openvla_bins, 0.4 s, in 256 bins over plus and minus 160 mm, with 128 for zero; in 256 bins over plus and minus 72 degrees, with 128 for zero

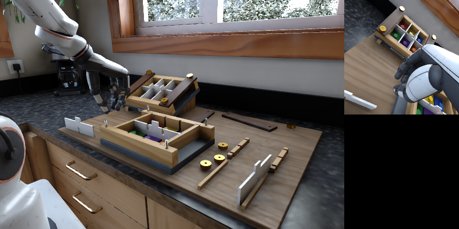R -209 -28 782, 7 92 38, 60 -34 72, 15, tips 22 48 177, 33 84 178, 9 84 178, -14 58 94, -31 56 84. Base. Camera 334, -3 -94 -33

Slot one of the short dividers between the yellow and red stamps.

52 126 143 128 126 127 28 128 128 128 128 128 128 128 128 128 128 128 128 128 128 128 128 128 128
